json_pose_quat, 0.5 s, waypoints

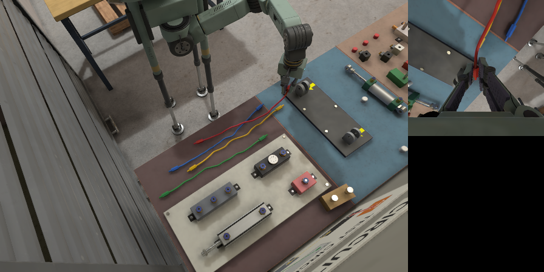R 625 312 94, 6 5 -100, -71 -70 -8, 10. Base. Camera 1121 -121 960, -44 7 -90, 33 94 -9
{"arm": {"position": [0.625, 0.312, 0.094], "rotation": [0.036, -0.922, 0.386, -0.017], "gripper": 0.010}, "base": [0.000, 0.000, 0.000]}

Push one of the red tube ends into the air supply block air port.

{"arm": {"position": [0.708, 0.412, 0.125], "rotation": [0.023, -0.932, 0.287, -0.220], "gripper": 0.000}}
